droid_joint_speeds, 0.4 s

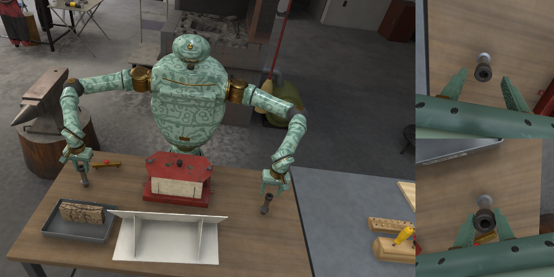R joints 82 75 -84 101 113 -97 56, 453 -436 118, 0 0 -100, 0 -100 0, 33. L joints 99 67 -98 93 120 -99 56, 497 422 153, 0 0 -100, 0 -100 0, 62. Torso joints 287. Base. Camera 1342 89 1108, -78 2 -63, -6 99 10

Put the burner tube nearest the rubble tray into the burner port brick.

[0.17, 0.02, 0.06, 0.14, 0.21, -0.30, 0.24, 0.79, 0.00, 0.00, 0.00, 0.00, 0.00, 0.00, 0.00, 0.43, 0.000, 0.000, 0.000, 0.000]
